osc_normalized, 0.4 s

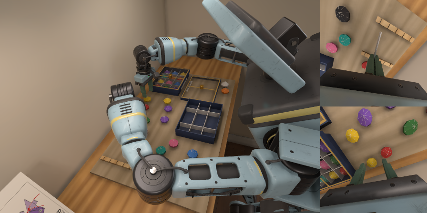R 658 -113 89, 0 0 -100, 17 99 0, 49. L 583 178 98, 1 0 -100, 97 24 1, 1. Base. Camera 231 609 693, 34 -68 -65, -92 -38 -9

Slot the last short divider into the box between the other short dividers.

[-0.002, 0.089, -0.038, -0.001, 0.001, 0.241, 0.11, -0.292, -0.300, 0.003, -0.015, -0.007, 0.441, 1.00, 0.000, 0.000, 0.000]
